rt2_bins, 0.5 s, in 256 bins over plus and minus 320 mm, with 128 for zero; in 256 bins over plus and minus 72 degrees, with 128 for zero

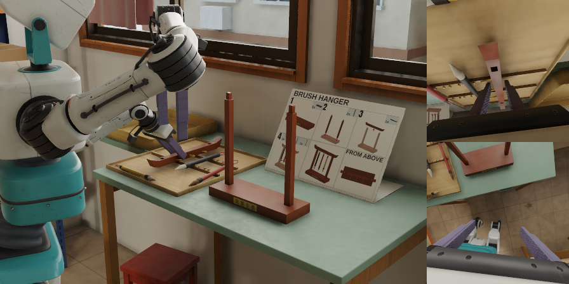R 351 -127 306, 0 0 -100, 0 -100 0, 128. L 553 407 42, 60 24 -77, -37 93 0, 39. Base. Camera -76 -1360 679, 38 87 -30, 92 -40 -1

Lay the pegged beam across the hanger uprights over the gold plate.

0 128 128 128 128 128 128 0 129 128 126 128 128 128 255 128 128 128
